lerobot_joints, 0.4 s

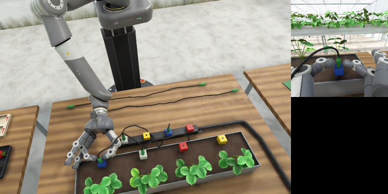R joints 50 77 31 98 133 74 -130, 785 -255 950, 97 -20 -11, -21 -98 -8, 20, tips 0 -24 158, 30 102 172, 0 20 161, -30 102 173. Torso joints 873. Base. Camera 1091 -138 1621, -61 15 -78, 30 95 -5
{"j1.pos": 50.1, "j2.pos": 76.5, "j3.pos": 30.5, "j4.pos": 98.4, "j5.pos": 133.5, "j6.pos": 74.2, "j7.pos": -129.8, "grip.pos": 13, "thumb_x.pos": 0.0, "thumb_y.pos": -23.9, "thumb_z.pos": 158.0, "index_x.pos": 30.3, "index_y.pos": 102.4, "index_z.pos": 172.4, "middle_x.pos": 0.0, "middle_y.pos": 19.8, "middle_z.pos": 161.2, "ring_x.pos": -30.3, "ring_y.pos": 102.2, "ring_z.pos": 172.9, "t1.pos": 873.4, "forward.pos": 0.0, "left.pos": 0.0, "turn_left.pos": 0.0}

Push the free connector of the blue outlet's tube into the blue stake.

{"j1.pos": 51.2, "j2.pos": 76.3, "j3.pos": 30.8, "j4.pos": 100.1, "j5.pos": 132.7, "j6.pos": 75.2, "j7.pos": -130.9, "grip.pos": 15, "thumb_x.pos": 0.0, "thumb_y.pos": -24.0, "thumb_z.pos": 157.8, "index_x.pos": 30.3, "index_y.pos": 123.8, "index_z.pos": 157.4, "middle_x.pos": 0.0, "middle_y.pos": 21.8, "middle_z.pos": 160.2, "ring_x.pos": -30.3, "ring_y.pos": 123.7, "ring_z.pos": 157.7, "t1.pos": 873.8, "forward.pos": -0.2, "left.pos": 0.0, "turn_left.pos": 0.0}
